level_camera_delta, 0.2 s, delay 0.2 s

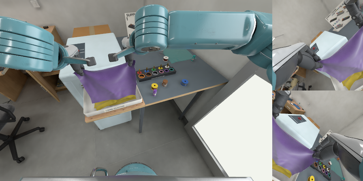R -29 250 360, -7 97 22, -29 -23 93, 0, tips 14 40 125, 21 49 125, 4 48 126. L -207 251 303, -7 97 22, 29 23 -93, 0, tips 13 -38 125, 20 -50 125, 5 -49 126. Base. Head 0 50. Camera 518, 0 77 64, 100 0 0

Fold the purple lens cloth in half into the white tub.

R496531513496500498500t503519493i499489496m500494496 L496531514496500499500t504481493i499512495m500505497 B500500500 E499500
